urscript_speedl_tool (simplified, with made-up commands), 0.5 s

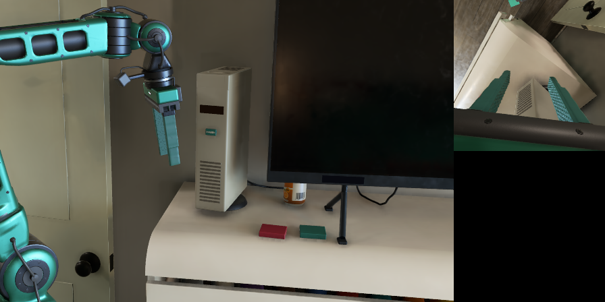R -126 309 1164, 12 99 9, -37 -4 93, 73. Camera 478, 1 25 97, 100 -3 0

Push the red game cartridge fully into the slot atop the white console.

speedl(in_tool([-0.088, -0.207, 0.079, 0.17, -0.24, 0.58]), a=5)
rq_move(109)
